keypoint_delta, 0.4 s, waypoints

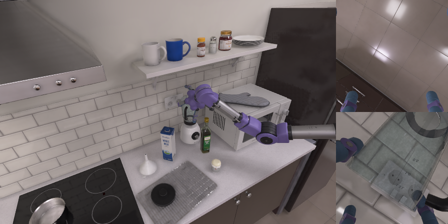R 109 590 1040, -20 62 76, -97 0 -25, 112, tips 0 -69 179, 123 0 175, 1 63 179, -116 0 177. L 384 554 -92, -43 90 -6, -16 -1 99, 195, tips 0 110 179, 110 0 179, 0 -110 179, -110 0 179. Camera 1816, -3 53 85, 100 7 0

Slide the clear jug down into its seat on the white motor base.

R502506500485500498513500505t500527494i507500495m498461488r500500500 L500500499
